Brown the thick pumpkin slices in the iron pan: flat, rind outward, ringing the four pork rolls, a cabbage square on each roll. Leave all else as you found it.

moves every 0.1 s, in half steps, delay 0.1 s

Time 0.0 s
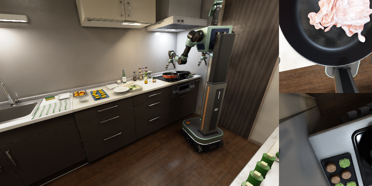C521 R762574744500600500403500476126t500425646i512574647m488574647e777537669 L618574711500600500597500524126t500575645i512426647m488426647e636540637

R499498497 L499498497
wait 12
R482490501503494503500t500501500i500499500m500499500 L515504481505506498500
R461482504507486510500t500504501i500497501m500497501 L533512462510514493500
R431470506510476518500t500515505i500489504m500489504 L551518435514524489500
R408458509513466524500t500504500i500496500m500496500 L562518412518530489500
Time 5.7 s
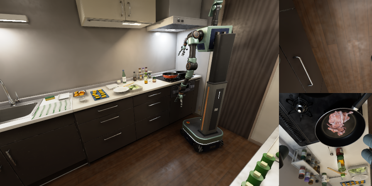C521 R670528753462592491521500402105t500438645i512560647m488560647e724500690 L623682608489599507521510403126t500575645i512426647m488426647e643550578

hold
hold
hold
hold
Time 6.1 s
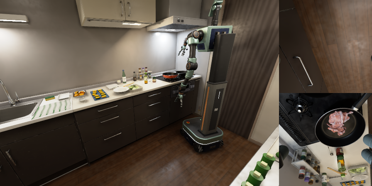C521 R670528753462592492521500402105t500438645i512560647m488560647e724500690 L623682608488599507521510403126t500575645i512426647m488426647e643550578

hold
hold
hold
hold
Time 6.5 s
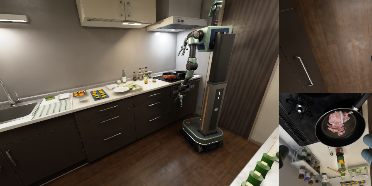C521 R670528753462592492521500402105t500438645i512560647m488560647e724500690 L623682608488599507521510403126t500575645i512426647m488426647e643550578

hold
hold
hold
hold
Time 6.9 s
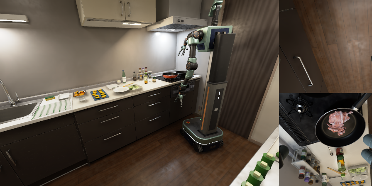C521 R670528753462592492521500402105t500438645i512560647m488560647e724500690 L623682608488599507521510403126t500575645i512426647m488426647e643550578

hold
hold
hold
hold
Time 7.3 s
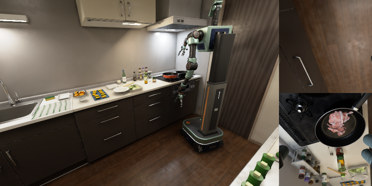C521 R670528753462592492521500402105t500438645i512560647m488560647e724500690 L623682608488599507521510403126t500575645i512426647m488426647e643550578

hold
hold
hold
hold
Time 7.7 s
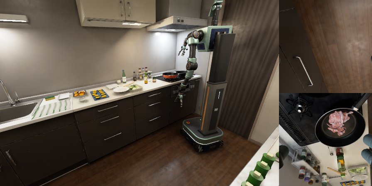C521 R670528753462592492521500402105t500438645i512560647m488560647e724500690 L623682608488599507521510403126t500575645i512426647m488426647e643550578

hold
hold
hold
hold
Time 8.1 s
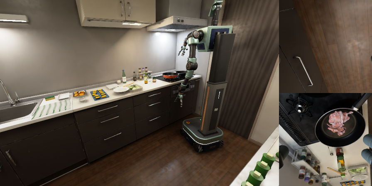C521 R670528753462592492521500402105t500438645i512560647m488560647e724500690 L623682608488599507521510403126t500575645i512426647m488426647e643550578

hold
hold
hold
hold
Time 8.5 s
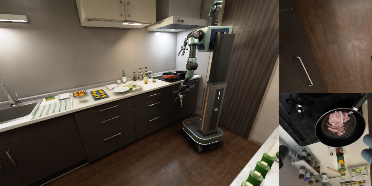C521 R670528753462592492521500402105t500438645i512560647m488560647e724500690 L623682608488599507521510403126t500575645i512426647m488426647e643550578

hold
hold
hold
hold
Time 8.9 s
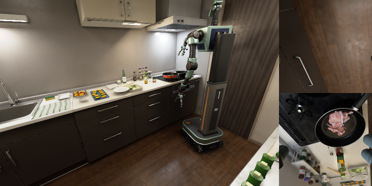C521 R670528753462592492521500402105t500438645i512560647m488560647e724500690 L623682608488599507521510403126t500575645i512426647m488426647e643550578

hold
hold
hold
hold
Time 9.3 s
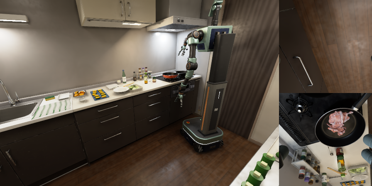C521 R670528753462592492521500402105t500438645i512560647m488560647e724500690 L623682608488599507521510403126t500575645i512426647m488426647e643550578

hold
hold
hold
R507500499497512497500t500503500i500498500m500498500
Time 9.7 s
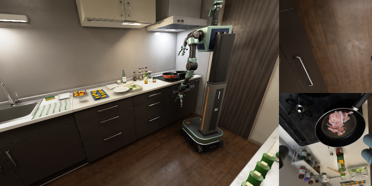C521 R670528753462592492521500402105t500438645i512560647m488560647e724500690 L623682608488599507521510403126t500575645i512426647m488426647e643550578

R511502501492528494500t500506501i500497501m500497501
R516506503485546489500t500516501i500489501m500489501
R521508507481562483500t500502500i500498500m500498500
R523508508481570483500t500512500i500490500m500490500
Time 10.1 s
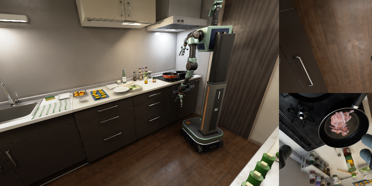C521 R671529754465593493500493400094t500445646i512556647m488556647e724500690 L623682608488599507521510403126t500575645i512426647m488426647e643550578

R523508508481576483500t500495499i500502499m500502499
R525508507483578484500t500503500i500495500m500495500
R525506507486576483500t500493499i500505499m500505499
R525506507488576483500
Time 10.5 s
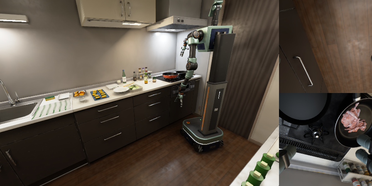C521 R676531756475597497446483418087t500448646i512552647m488552647e724500690 L623682608489599507521510403126t500575645i512426647m488426647e643550578

R523504506490578484500
R525504507491578485500i500502500m500502500
R525502507493578486500t500499500
R528502506495580487500
